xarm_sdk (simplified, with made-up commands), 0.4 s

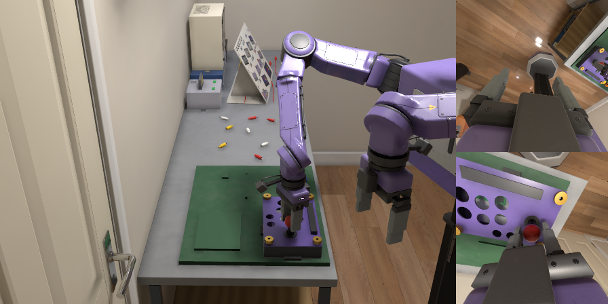R 425 -156 104, 0 0 -100, -8 100 0, 42. L 439 242 392, 0 0 -100, 0 -100 0, 94. Base. Camera 939 897 982, -27 -83 -49, -95 32 -2
right.set_servo_cartesian([424.5, -155.9, 103.6, -179.9, -0.1, -175.2])
right.set_gripper_position(381)
left.set_servo_cartesian([439.2, 242.1, 392.1, 180.0, 0.0, 0.0])
left.set_gripper_position(850)
base.move(0.0, 0.0, 0.0)

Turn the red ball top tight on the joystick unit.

right.set_servo_cartesian([424.5, -155.9, 103.5, -179.9, -0.1, -205.9])
right.set_gripper_position(34)
left.set_servo_cartesian([439.4, 242.1, 391.9, 180.0, 0.0, 0.0])
base.move(-0.2, 0.0, 0.0)
